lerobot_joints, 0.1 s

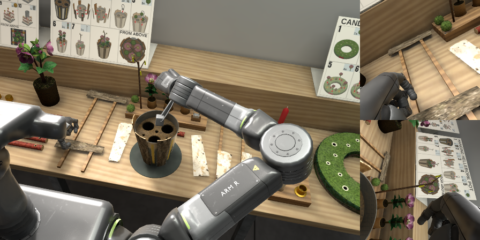R joints 127 47 -122 110 66 -34 11, 558 -164 1134, 57 -19 -80, 49 86 15, 26, tips 15 18 124, 15 75 126, 6 43 74, -10 40 66, -21 39 60. L joints 49 55 -60 118 40 -66 65, 465 186 907, 1 -21 -98, -100 -2 0, 30, tips 16 -16 107, 16 -79 108, 6 -43 74, -10 -40 66, -21 -39 59. Torso joints 327. Base. Camera -176 -280 1796, 68 8 -73, 17 -98 6
{"right_j1.pos": 126.9, "right_j2.pos": 47.3, "right_j3.pos": -122.1, "right_j4.pos": 109.9, "right_j5.pos": 65.7, "right_j6.pos": -33.6, "right_j7.pos": 11.4, "right_grip.pos": 27, "right_thumb_x.pos": 15.2, "right_thumb_y.pos": 18.3, "right_thumb_z.pos": 124.2, "right_index_x.pos": 15.3, "right_index_y.pos": 75.3, "right_index_z.pos": 125.6, "right_middle_x.pos": 6.0, "right_middle_y.pos": 43.4, "right_middle_z.pos": 74.2, "right_ring_x.pos": -9.7, "right_ring_y.pos": 40.4, "right_ring_z.pos": 66.2, "right_little_x.pos": -20.8, "right_little_y.pos": 39.3, "right_little_z.pos": 59.7, "left_j1.pos": 48.7, "left_j2.pos": 54.5, "left_j3.pos": -60.1, "left_j4.pos": 117.6, "left_j5.pos": 39.8, "left_j6.pos": -66.1, "left_j7.pos": 65.3, "left_grip.pos": 32, "left_thumb_x.pos": 16.2, "left_thumb_y.pos": -15.7, "left_thumb_z.pos": 107.4, "left_index_x.pos": 16.0, "left_index_y.pos": -78.7, "left_index_z.pos": 108.0, "left_middle_x.pos": 6.2, "left_middle_y.pos": -43.4, "left_middle_z.pos": 74.2, "left_ring_x.pos": -9.5, "left_ring_y.pos": -40.1, "left_ring_z.pos": 65.7, "left_little_x.pos": -21.0, "left_little_y.pos": -39.3, "left_little_z.pos": 59.3, "t1.pos": 326.9, "forward.pos": 0.0, "left.pos": 0.0, "turn_left.pos": 0.0}

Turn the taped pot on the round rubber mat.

{"right_j1.pos": 126.4, "right_j2.pos": 44.4, "right_j3.pos": -120.5, "right_j4.pos": 109.3, "right_j5.pos": 74.2, "right_j6.pos": -39.0, "right_j7.pos": 20.5, "right_grip.pos": 27, "right_thumb_x.pos": 15.2, "right_thumb_y.pos": 17.7, "right_thumb_z.pos": 124.4, "right_index_x.pos": 15.2, "right_index_y.pos": 75.5, "right_index_z.pos": 125.6, "right_middle_x.pos": 6.0, "right_middle_y.pos": 43.4, "right_middle_z.pos": 74.6, "right_ring_x.pos": -10.0, "right_ring_y.pos": 40.3, "right_ring_z.pos": 65.8, "right_little_x.pos": -20.6, "right_little_y.pos": 38.9, "right_little_z.pos": 59.2, "left_j1.pos": 48.7, "left_j2.pos": 54.5, "left_j3.pos": -60.1, "left_j4.pos": 117.7, "left_j5.pos": 39.8, "left_j6.pos": -66.2, "left_j7.pos": 65.3, "left_grip.pos": 31, "left_thumb_x.pos": 16.2, "left_thumb_y.pos": -15.6, "left_thumb_z.pos": 107.5, "left_index_x.pos": 16.0, "left_index_y.pos": -78.9, "left_index_z.pos": 108.1, "left_middle_x.pos": 6.2, "left_middle_y.pos": -43.4, "left_middle_z.pos": 74.3, "left_ring_x.pos": -9.6, "left_ring_y.pos": -40.0, "left_ring_z.pos": 65.7, "left_little_x.pos": -21.7, "left_little_y.pos": -39.3, "left_little_z.pos": 59.4, "t1.pos": 326.7, "forward.pos": 0.0, "left.pos": 0.0, "turn_left.pos": 0.0}
